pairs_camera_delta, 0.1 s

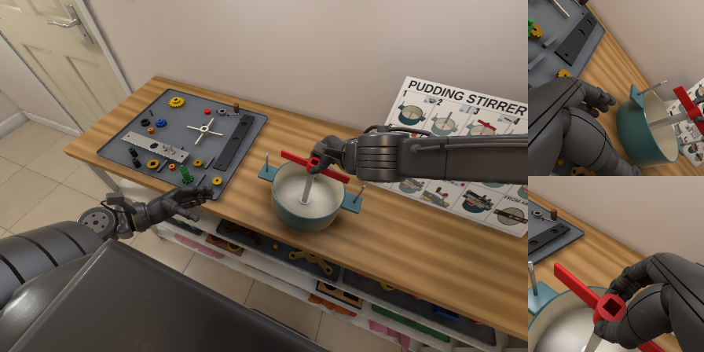R 116 -27 533, -38 47 80, 24 -79 57, 23, tips 14 21 105, 21 56 105, 5 56 105, -8 37 47, -18 35 43. L -140 62 529, 99 12 -5, -10 54 -84, 81, tips 13 10 103, 18 -89 104, 3 -90 105, -11 -90 102, -24 -88 86. Base. Camera 590, 0 -59 -81

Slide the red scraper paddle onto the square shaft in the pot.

R: position x=+1 y=+3 z=+2 rotation rx=-0.1 ry=-0.5 rz=-0.1 grip=-15 thumb thumb_x=+3 thumb_y=+26 thumb_z=-9 index index_x=-3 index_y=-12 index_z=-4 middle middle_x=+0 middle_y=-13 middle_z=-5 ring ring_x=+0 ring_y=+0 ring_z=+0 little little_x=+0 little_y=+0 little_z=+0 | L: position x=+0 y=+0 z=+0 | base forward=+0 left=+0 turn_left=+0.0
